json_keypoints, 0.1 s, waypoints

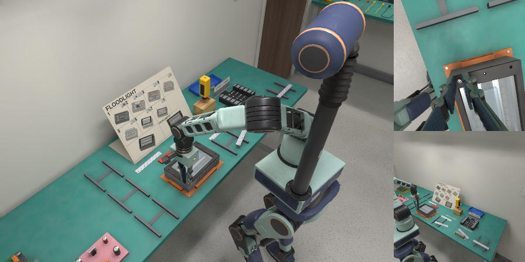R 291 348 81, -1 0 -100, 98 18 0, 17. Base. Camera -361 816 1112, 56 -46 -69, -64 -77 -1
{"arm": {"points": [291.4, 347.4, 200.7, 272.7, 344.6, 80.8, 308.8, 351.2, 80.7]}, "base": [0.0, 0.0, 0.000]}

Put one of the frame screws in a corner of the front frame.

{"arm": {"points": [291.7, 347.4, 202.7, 272.5, 344.6, 82.9, 309.0, 351.2, 82.6]}, "base": [-0.1, 0.5, 0.000]}
